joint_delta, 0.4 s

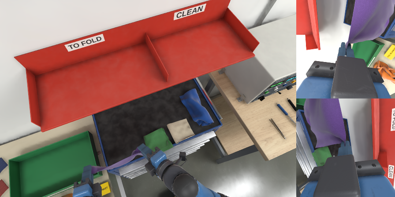R joints -46 27 123 -19 -93 -66, 525 143 281, 79 35 -51, 54 0 84, 2. L joints 31 21 140 31 -107 -99, 526 359 283, 83 -7 -55, -55 0 -84, 6. Torso joints 740. Base. Camera 390 156 991, 42 -14 -90, -37 -93 -2

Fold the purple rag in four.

R495493506495501503498 L507490508506501497498 B500500500
